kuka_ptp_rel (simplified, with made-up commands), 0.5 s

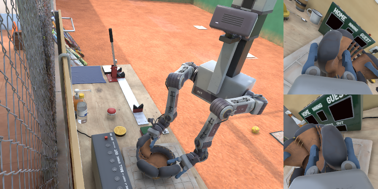R joints 104 -15 13 98 32 68 -145, 511 -103 122, 96 13 -25, 8 -97 -21, 68. L joints 102 -19 0 94 14 73 -143, 524 107 122, 96 -24 -16, -18 -93 32, 64. Torso joints 621. Base. Camera 1194 415 999, -63 -55 -55, -72 69 13

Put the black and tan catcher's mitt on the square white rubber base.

R: PTP_REL {A1 1.01, A2 5.83, A3 6.48, A4 7.40, A5 5.58, A6 6.14, A7 -1.71}
R: GRIP(72.0)
L: PTP_REL {A1 2.23, A2 1.92, A3 2.98, A4 7.53, A5 2.10, A6 5.54, A7 -0.42}
L: GRIP(71.6)
